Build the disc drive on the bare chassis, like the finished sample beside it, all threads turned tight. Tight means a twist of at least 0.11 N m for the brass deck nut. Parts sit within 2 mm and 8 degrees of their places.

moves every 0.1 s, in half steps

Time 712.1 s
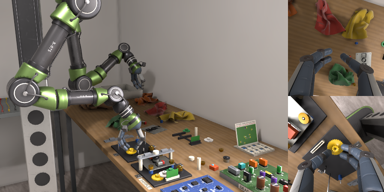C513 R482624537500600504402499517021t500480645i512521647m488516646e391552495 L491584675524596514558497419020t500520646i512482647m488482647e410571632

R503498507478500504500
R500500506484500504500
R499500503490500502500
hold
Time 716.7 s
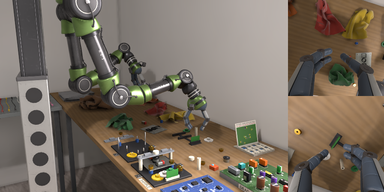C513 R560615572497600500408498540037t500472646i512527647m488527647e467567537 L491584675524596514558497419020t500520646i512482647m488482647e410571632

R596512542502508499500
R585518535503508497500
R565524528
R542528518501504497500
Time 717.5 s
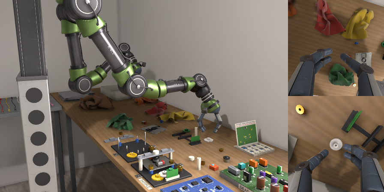C513 R575621579498600501410498544037t500472646i512527647m488527647e484558546 L491584675524596514558497419020t500520646i512482647m488482647e410571632

hold
hold
R499516498
R499534498
R499544498
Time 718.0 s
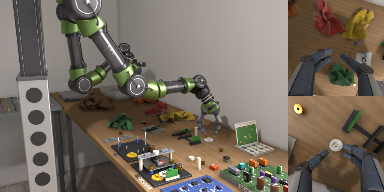C513 R575624579498600501410498544037t500472646i512527647m488527647e484558546 L491584675524596514558497419020t500520646i512482647m488482647e410571632

R499544498
R497536499
R497526499t500505500i500496500m500496500
R498516501t500506500i500495500m500495500
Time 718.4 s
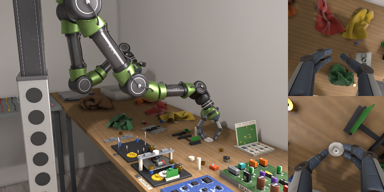C513 R575630579498600501410498544036t500473646i512526647m488526647e485557547 L491584675524596514558497419020t500520646i512482647m488482647e410571632

Rt500506500i500495500m500495500
Rt500506500i500495500m500495500
Rt500506500i500495500m500495500
Rt500506500i500495500m500494500
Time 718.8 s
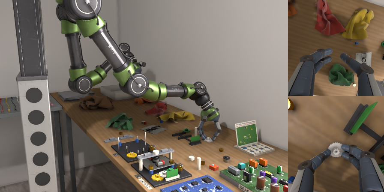C513 R575631579499600501410498544024t500480646i512521647m488521647e485557547 L491584675524596514558497419020t500520646i512482647m488482647e410571632

Rt500506500i500494500m500500499
Rt500505498i500496498m500496498
Rt500510496i500492497m500492497
Rt500515493i500487495m500487496
R497502497t500516493
hold
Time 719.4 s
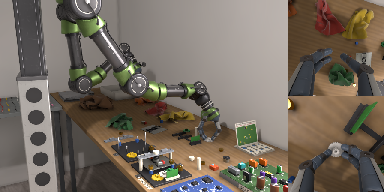C513 R575631579499600501410498544023t500481646i512521647m488521647e485557547 L491584675524596514558497419020t500520646i512482647m488482647e410571632

hold
R494484496
R491464495
R481446490500502500500
R466438484
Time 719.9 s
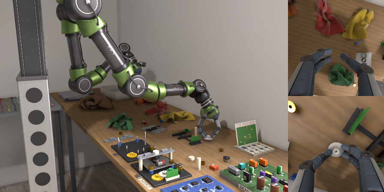C513 R574627579499600501410498544023t500481646i512521647m488521647e483558546 L491584675524596514558497419020t500520646i512482647m488482647e410571632

R447444476500504500500
R434450468
R419462463500504500500
R408470459500506500500
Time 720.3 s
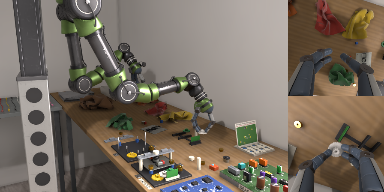C513 R565618574499600501411499546023t500481646i512521647m488521647e473564541 L491584675524596514558497419020t500520646i512482647m488482647e410571632

R395478453501506502500
R384484447501506502500
R373490440499506503500
R364494438498508501500
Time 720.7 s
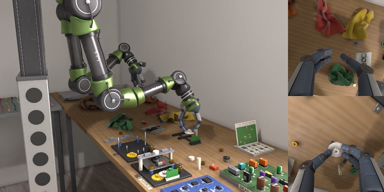C513 R547615566499600501413498549023t500481646i512521647m488521647e457570532 L491584675524596514558497419020t500520646i512482647m488482647e410571632

R356496434498508501500
R352498431500510500500
R352500431501508502500
R353502433501508502500
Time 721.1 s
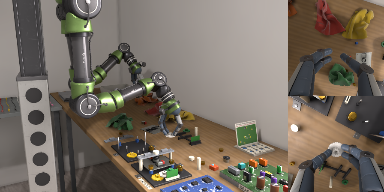C513 R523615555499600501415499553023t500481646i512521647m488521647e435571520 L491584675524596514558497419020t500520646i512482647m488482647e410571632

R356506434499508503500
R358510436498508501500
R368518438498508501500
R381526444500508500500
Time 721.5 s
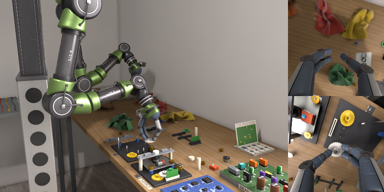C513 R500617544499600501418499557023t500481646i512521647m488521647e415566505 L491584675524596514558497419020t500520646i512482647m488482647e410571632

R415530460
R450530477
R479524491
R492516497499500503500
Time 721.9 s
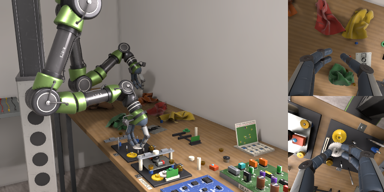C513 R489622539499600501419499559023t500481646i512521647m488521647e406561498 L491584675524596514558497419020t500520646i512482647m488482647e410571632

hold
hold
hold
R499504498
